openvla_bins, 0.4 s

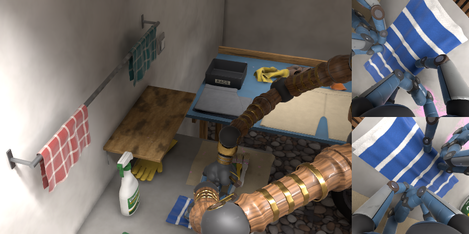R 148 335 1701, -18 93 31, -94 -26 23, 6, tips 0 2 168, -27 0 110, 0 28 182, 13 0 140. L 113 402 1615, 6 56 83, 95 22 -21, 48, tips 0 31 175, -27 0 110, 0 -38 179, 12 0 139. Base. Camera 2206, -1 -81 -59

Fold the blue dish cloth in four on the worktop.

128 128 128 128 128 128 0 128 126 131 128 128 128 128 126 129 128 128 128 128 128 128 128 128 128 44 128 118 130 128 128 128 129 136 127 128 128 128 128 128 128
